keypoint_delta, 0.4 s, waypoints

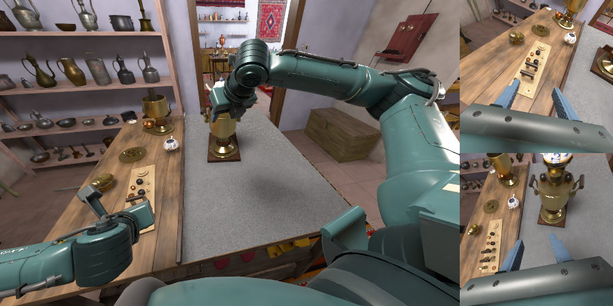R -21 203 444, -30 75 59, 89 0 45, 51. L -260 371 225, -41 61 68, 85 -1 52, 65. Base. Head -27 38. Camera 550, 0 62 79, 100 0 0

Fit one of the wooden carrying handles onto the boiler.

R500500500 L387553615556530479526531501 E500500
